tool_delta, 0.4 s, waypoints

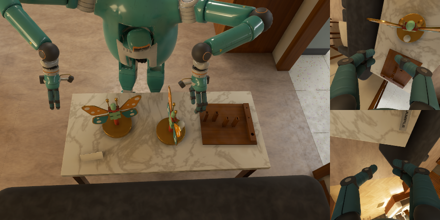R -419 971 581, -10 90 -41, 33 -36 -87, 34, tips 0 -26 145, 12 25 147, -12 25 147. L 182 904 550, 4 92 -39, -26 38 89, 44, tips 0 31 145, 12 -30 147, -12 -30 146. Base. Camera 1193, 5 86 50, 100 -6 0

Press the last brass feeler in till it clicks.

R500499501500500500501t500500500i500501500m500500500 L468489508504500500501t500500500i500500500m500500500 B500500500
